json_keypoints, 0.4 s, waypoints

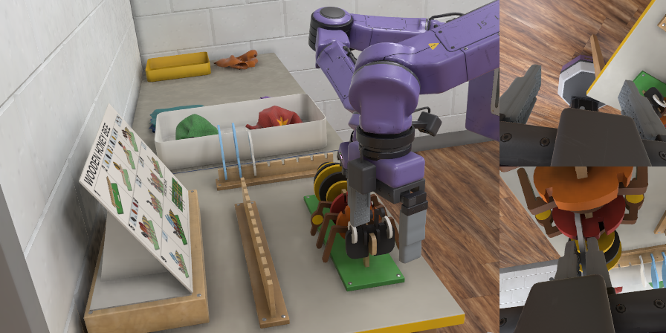R 381 -209 153, -15 -48 -87, 95 -31 1, 13. L 590 140 288, 0 0 -100, 0 -100 0, 94. Base. Camera 982 625 688, -36 -83 -42, -90 43 -10
{"right": {"points": [399.3, -152.0, 257.3, 365.9, -204.0, 153.2, 396.8, -214.2, 153.4]}, "left": {"points": [589.9, 140.1, 408.4, 590.1, 83.1, 288.4, 590.0, 197.1, 288.4]}, "base": [0.0, 0.0, 0.000]}

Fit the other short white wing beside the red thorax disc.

{"right": {"points": [405.3, -165.6, 337.2, 370.6, -217.3, 233.4, 401.5, -227.6, 233.2]}, "left": {"points": [591.0, 140.1, 407.9, 591.1, 83.1, 287.9, 591.1, 197.1, 287.9]}}
